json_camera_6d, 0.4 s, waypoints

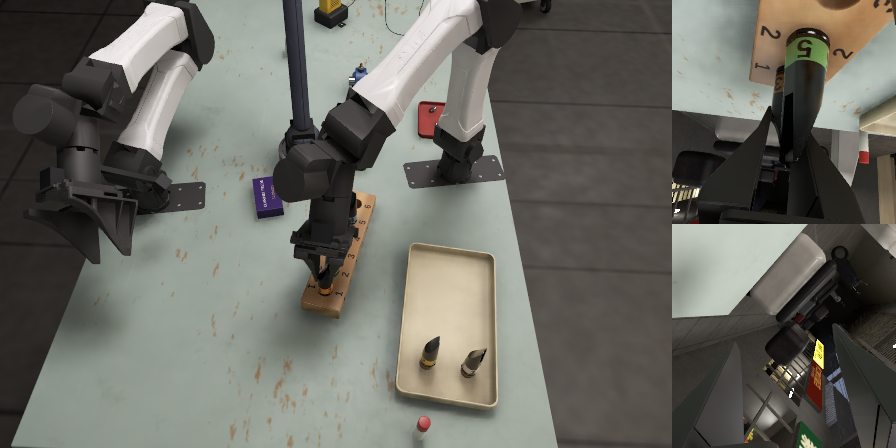R -334 42 753, 12 98 -18, 82 -20 -54, 75. L -18 82 805, -13 95 28, 98 17 -12, 20. Camera 771, 1 -59 -81
{"right": {"position": [-0.334, 0.042, 0.753], "rotation": [0.562, 0.080, 0.823, 0.818, -0.198, -0.540], "gripper": 0.075}, "left": {"position": [-0.018, 0.082, 0.805], "rotation": [0.159, -0.262, 0.952, 0.979, 0.169, -0.117], "gripper": 0.020}}

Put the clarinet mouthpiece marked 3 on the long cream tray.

{"right": {"position": [-0.334, 0.042, 0.753], "rotation": [0.562, 0.080, 0.823, 0.818, -0.199, -0.539], "gripper": 0.075}, "left": {"position": [-0.007, 0.064, 0.781], "rotation": [0.161, -0.263, 0.951, 0.978, 0.171, -0.119], "gripper": 0.018}}
